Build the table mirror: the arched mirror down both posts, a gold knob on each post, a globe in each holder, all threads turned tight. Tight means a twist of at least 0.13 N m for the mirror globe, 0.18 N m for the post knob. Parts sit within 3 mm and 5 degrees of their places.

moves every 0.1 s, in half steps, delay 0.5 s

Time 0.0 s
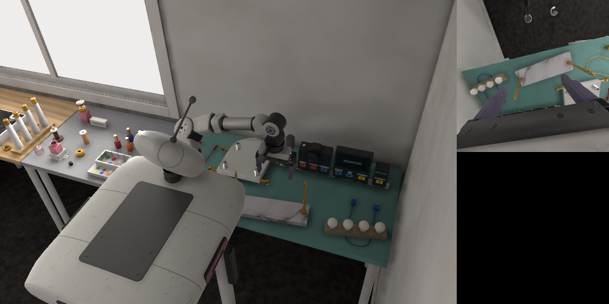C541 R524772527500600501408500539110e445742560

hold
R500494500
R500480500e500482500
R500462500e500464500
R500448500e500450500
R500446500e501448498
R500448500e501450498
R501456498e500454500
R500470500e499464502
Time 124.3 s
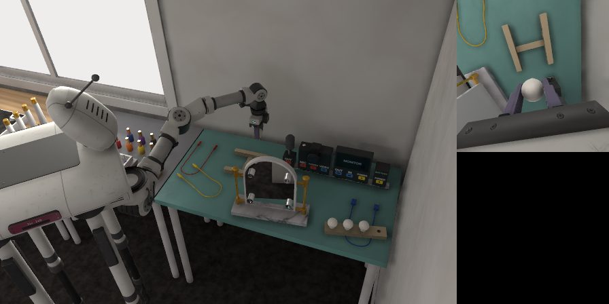C541 R513798618502600498539501592037e433741577

R541428402452486457500
R537422402450486460500
R532416401446484462500
R531412399443484466500
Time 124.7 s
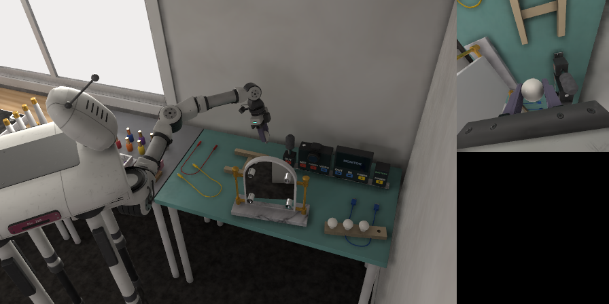C541 R522791603529593476536512593037e422742581

R528412400442484467500
R527412397439486470500
R525416397435486472500e476546511
R523418396431488474500e484534508
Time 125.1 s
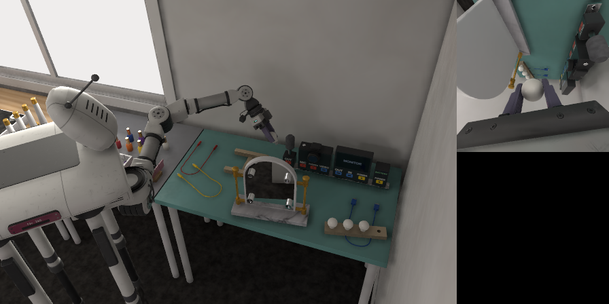C541 R530776583555569454533533589037e411746585

R518420400429492477500e491530505
R514420401429496480500e503544505
R506418408428500482500e516572505
R498412412425502482500e526596503
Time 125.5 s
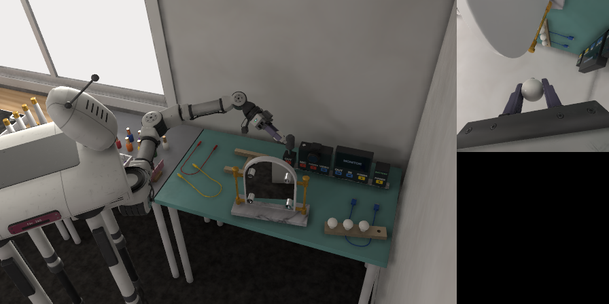C541 R534761566570539440533556576037e406752588

R485406419423508485500e541624494
R475404422420514488500e556644480
R463398420418524491500e574646464
R457404413417534493500e594650442
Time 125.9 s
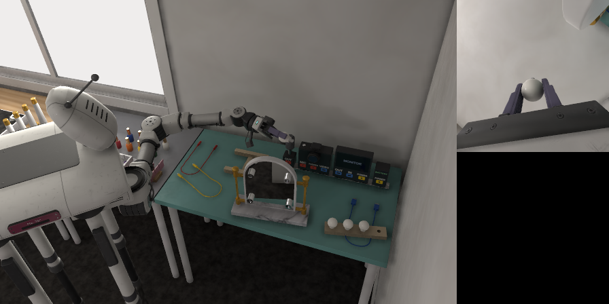C541 R538743544576492436542582540037e405763589

R454408406418548497500e617646416
R457414403420558498500e630636389
R464418413424564496500
R473420428429564493500
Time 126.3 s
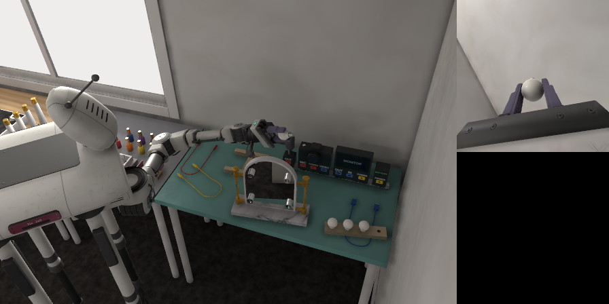C541 R535726530570457443550587496037e411780588

R487430459429562487500
R500442487427558486500
R512474517426550485500e572548340
R517506534427542486500
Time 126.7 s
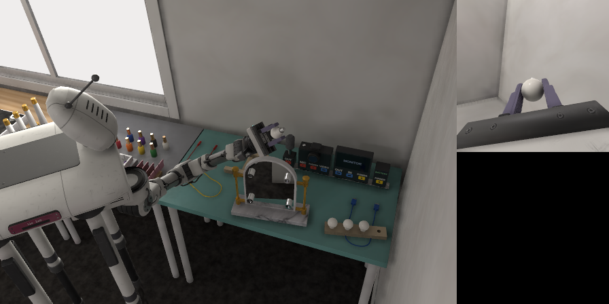C541 R526708512552427455539567437037e432807573

R512548543429534487500
R505582539430530488500
R490610535432526490500
R478626531433522491500
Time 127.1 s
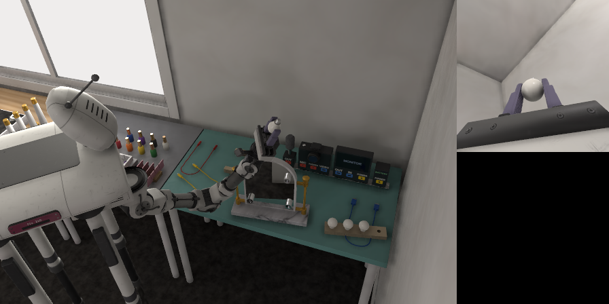C541 R523694506531407478508525404037e455822544

R465632528437516493500
R458636528438512495500
R449634529438510495500
R448636530438510495500
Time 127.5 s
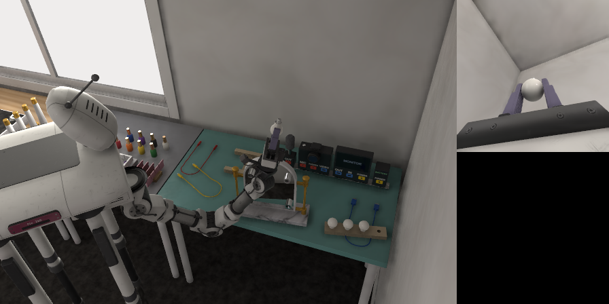C541 R525705514522404517484479404037e459832519

R447634529437508496500
R447636529436506498500
R447636525434504499500
R451636520436502501500
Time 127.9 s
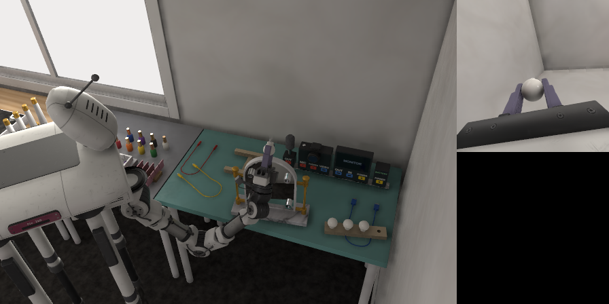C541 R518731520522418553472443423037e447844505

R455630515438500502500
R460622512441500504500
R467602512451500505500
R476580514461500505500
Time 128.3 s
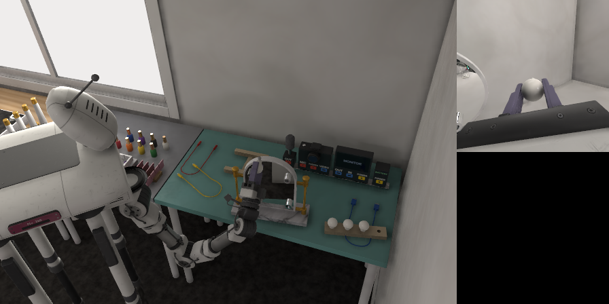C541 R507758526524446581466417455037e433852498

R485554513473498502500
R491532511484498500500
R498514506
R500504503497500500500
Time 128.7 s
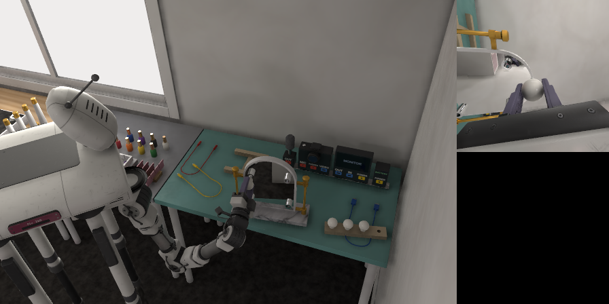C541 R498785529526486596467406496037e422856495

hold
hold
hold
hold
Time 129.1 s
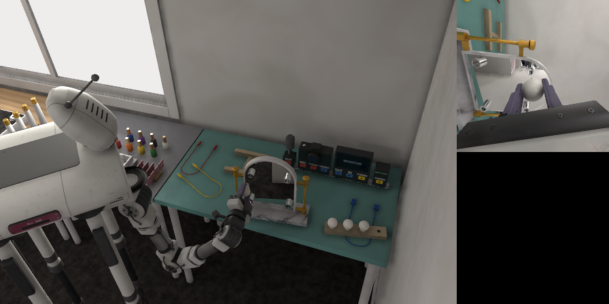C541 R496793531525499597467406507037e420857495

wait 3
R506502515
R509502530500498500500
R512504543
R511504544499498502500
R512502540
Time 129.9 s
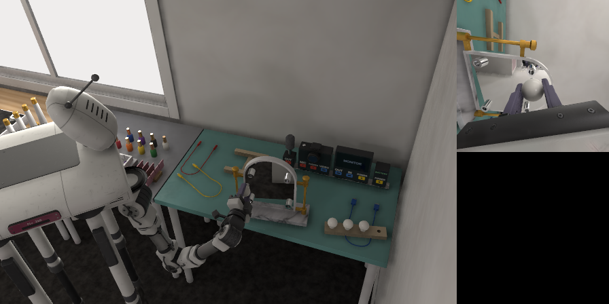C541 R496793531525500597467406508037e420857495

R510500533
R506500525
R504500518
R503500510
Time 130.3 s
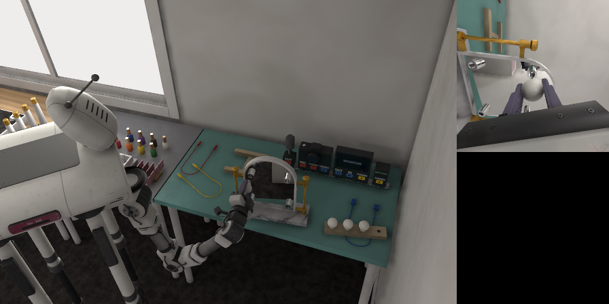C541 R498793537524500597467406508037e420857496

R502500507502500507500
R503498502514500544500
R503498502523500587500
R503498502531500613500
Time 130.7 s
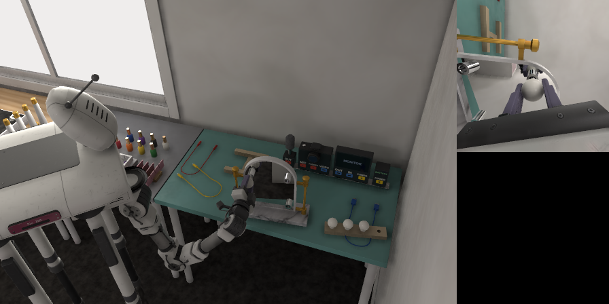C541 R500794543524500597468406508037e421856497

R503498502534500618500
R503498502533502620500
R503498502533502620500
R503498502533502620500
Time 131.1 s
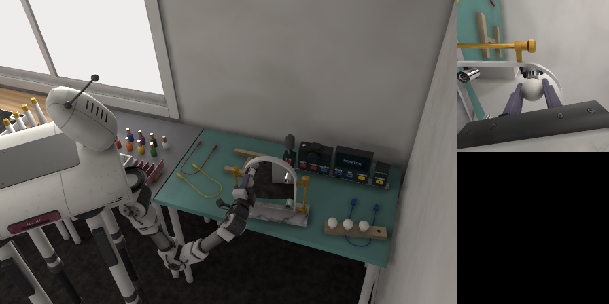C541 R500794544524500597496400502037e421857498

R503496502533502620500
R505496504533502620500
R503496502533502620500
R504498501533502620500
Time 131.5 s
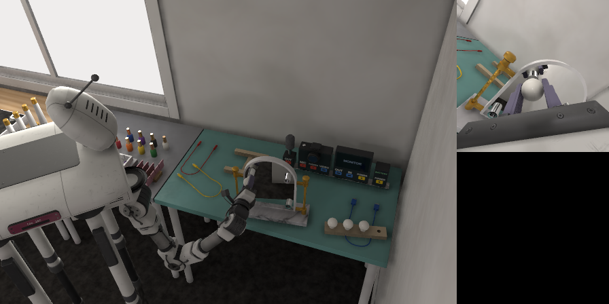C541 R500794544524501597569430483037e421857498

R504498501534502618500
R504498501533502620500
R506498502533502620500
R506498502533502620500
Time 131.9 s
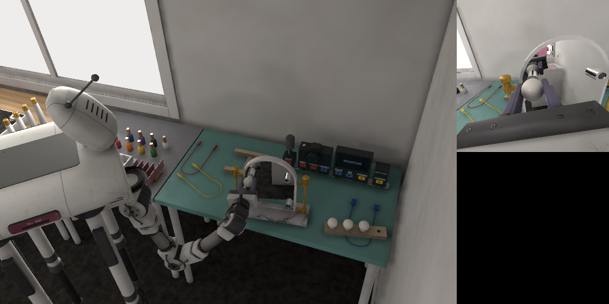C541 R500794545524501597597507476037e421857498

R506498502533502620500
R506498502533500620500
R506498502533500620500
R506498502533502620500
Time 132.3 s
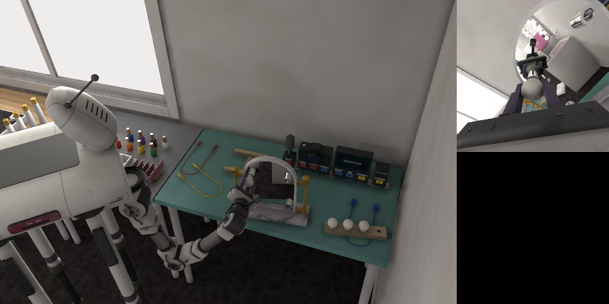C541 R499794545524501597567572483037e420857498

R506500502533502620500
R506500502533502620500
R506500502532500622500
R506500502532500622500
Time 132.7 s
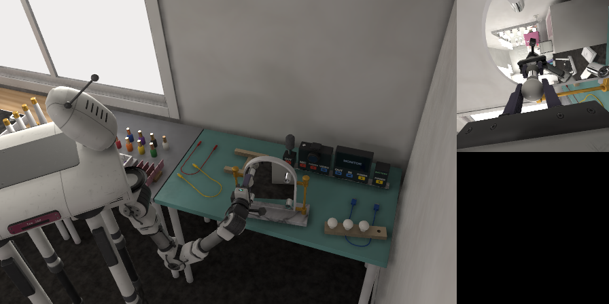C541 R499794545524501597493600501037e421857498

R506500502531500616500
R504500498526500594500
R502500494517500566500
R501500493508500535500
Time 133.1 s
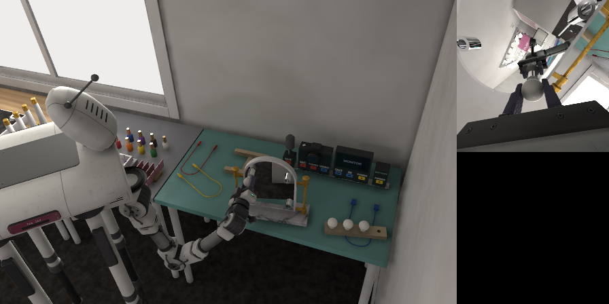C541 R499794545524500597417552520037e421856498

R501500493504500514500
hold
hold
R502500494500500500510
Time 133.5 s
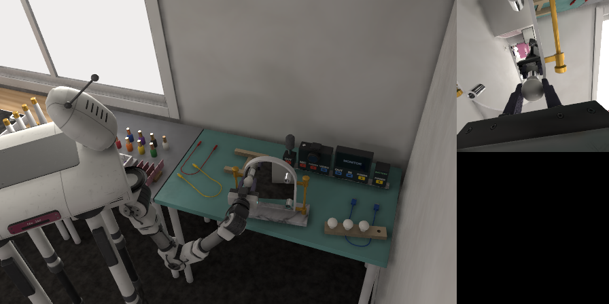C541 R500794545524500597404488524037e421856498

hold
hold
hold
R500500497498500493500
R500500500487500455500
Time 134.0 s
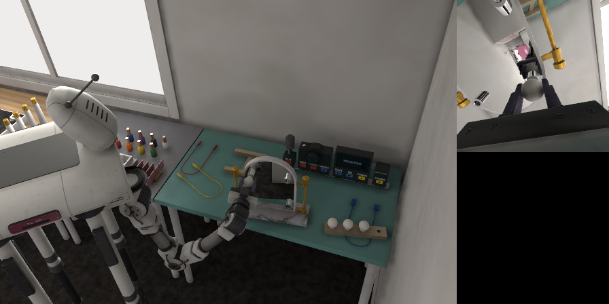C541 R500794545524500597404482523037e421856498

R499500502476500410500
R500500503469500384500
R500500503467500377500
R500498503467500377500
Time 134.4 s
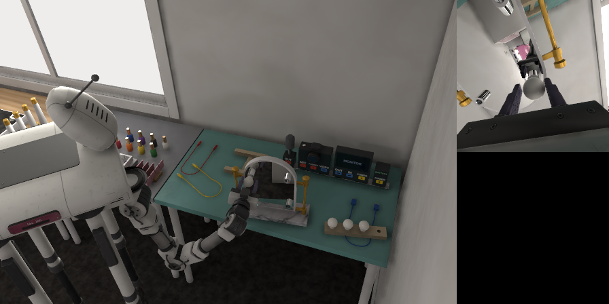C541 R500794544524500597404482524047e421856498

R500500503467500377500
R500500503468502376500
R502500501468500376500
R500500500467500377500
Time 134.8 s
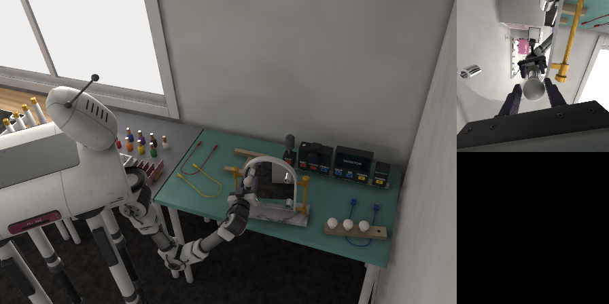C541 R500794544524501597412543521047e421856498

R500500500467500377500
R500500500467500377500
R500500500467500377500
R500500500467500377500
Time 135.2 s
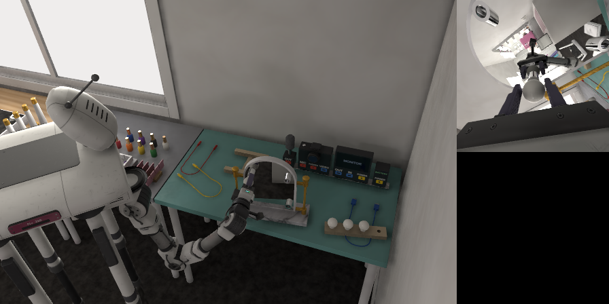C541 R500794545524500597486599503047e421856498

R500500500467500377500
R500500500467500377500
R500500500467500377500
R500500500467500377500
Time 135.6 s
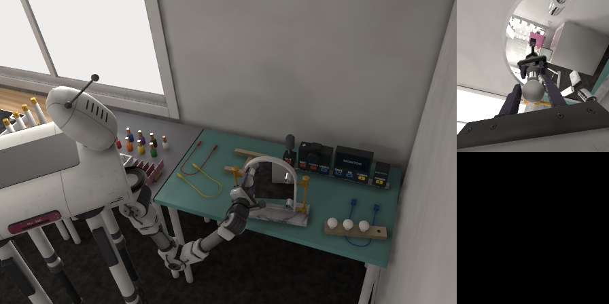C541 R500793545524501597556581485047e421856498

R500500500467500377500
R500500500467500377500
R500500500467500377500
R500500500467500377500
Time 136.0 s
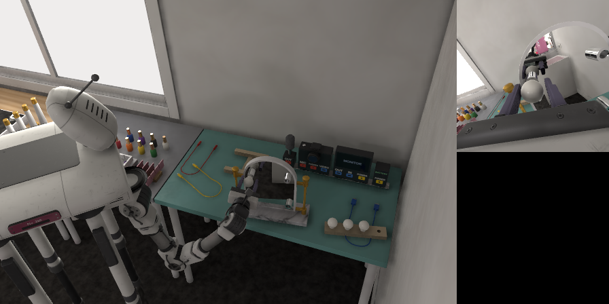C541 R500794545525501597597497475047e421856497

R500500500467500377500
R500500500467500377500
R500500500468500386496
R500500500478500424500
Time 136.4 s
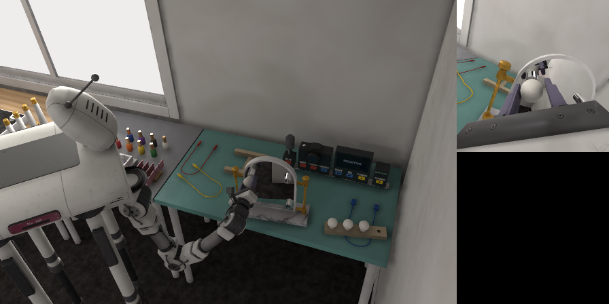C541 R500793545525501597568429483047e421857497

R500500500490498467500
hold
R500500500500500500496
hold
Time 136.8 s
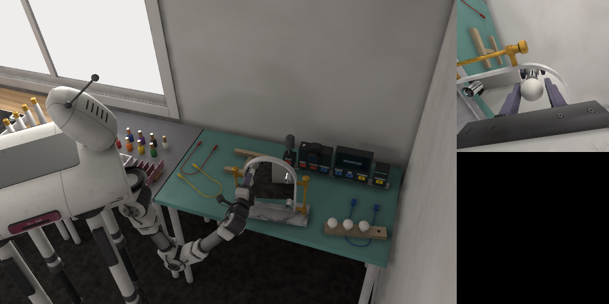C541 R500794545525500597482402505047e421857497

R500500500500500500496
hold
R500500500504500508496
R499500502514500547500
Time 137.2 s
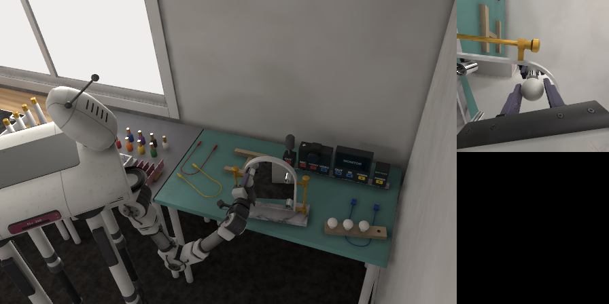C541 R500794545524501597468406509039e421856497

R499500502525500591500
R499498502531500616500
R499498502533500623500
R499498502533500623500
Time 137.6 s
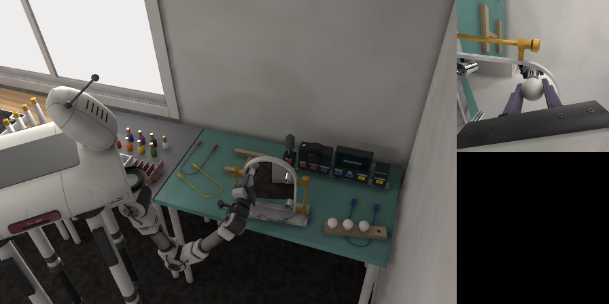C541 R500794545524500597469405508037e421856497

R499496502533500623500
R500496500535500621500
R500494500533500623500
R500494500533500623500
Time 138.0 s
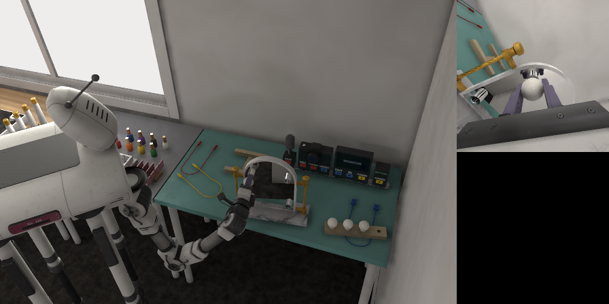C541 R500794545525500597538408491037e421857497

R502494501535500621500
R503494500535500621500
R503494500536500622500
R504494498535502624500
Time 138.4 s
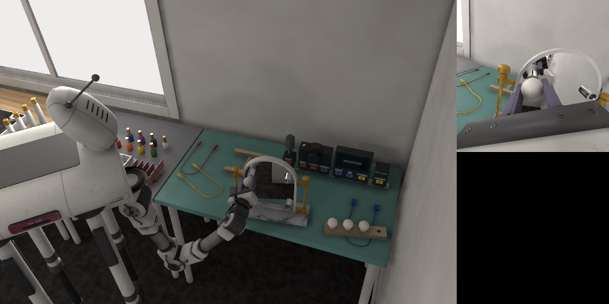C541 R500794545524501597593471477037e420857497

R506494499533502623500
R506496499533502623500
R506496499533502623500
R506496499533502623500
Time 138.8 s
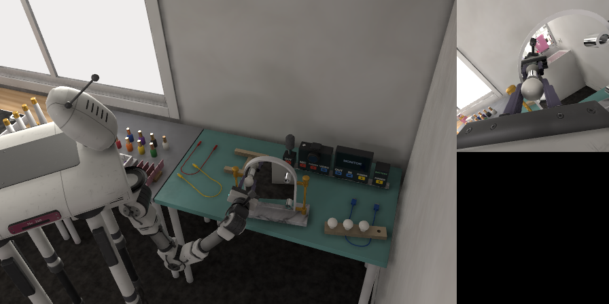C541 R499794545524501597587545478037e420857497

R506498499533502623500
R507498498533502623500
R506500499533502623500
R506500499533502623500
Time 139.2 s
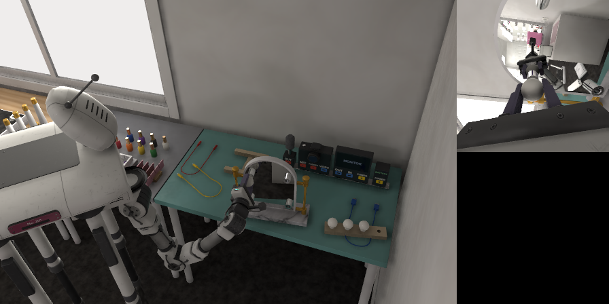C541 R499794545524501597522597494037e421857498

R506500499532502624500
R506500499532500624500
R506502499531500616510
R503502500521500577500
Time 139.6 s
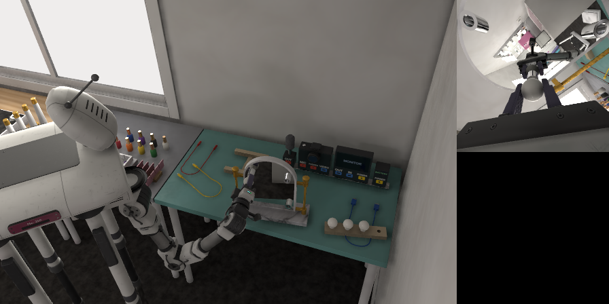C541 R499793545524500597442580514037e421857498

R503502500
hold
R501500498498500493500
R500500500487500455500
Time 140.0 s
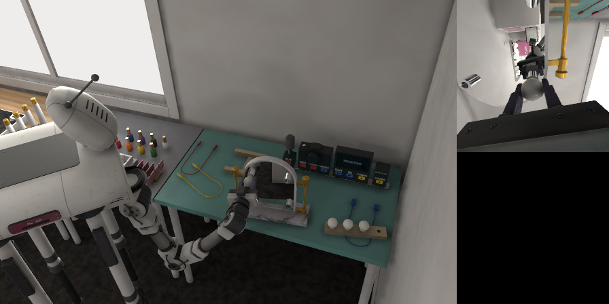C541 R500793545524500597403506524037e421856498

R500500500476500410500
R500502500467500383500
R500500500467500377500
R500500500467500377500
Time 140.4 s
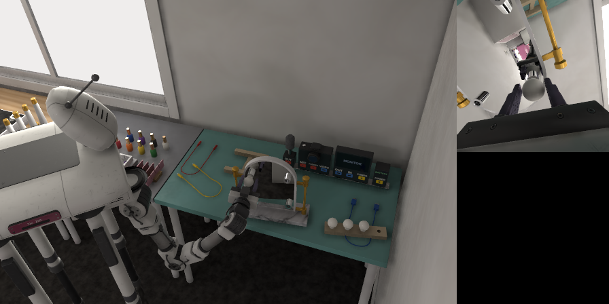C541 R500793545524500597405482524047e421856498

R500500500467500377500
R500500500467502377500
R500500500467500377500
R500500500467500377500
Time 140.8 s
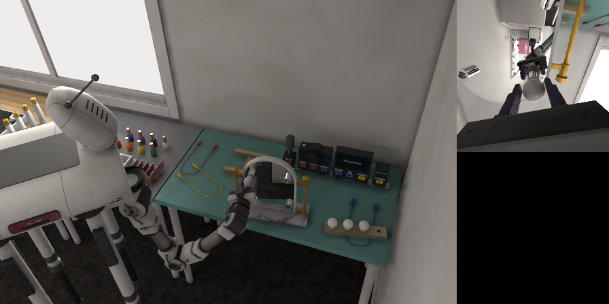C541 R500793545524501597417553520047e421856498

R500500500467500377500
R500500500467500377500
R500500500467500377500
R500500500467500377500
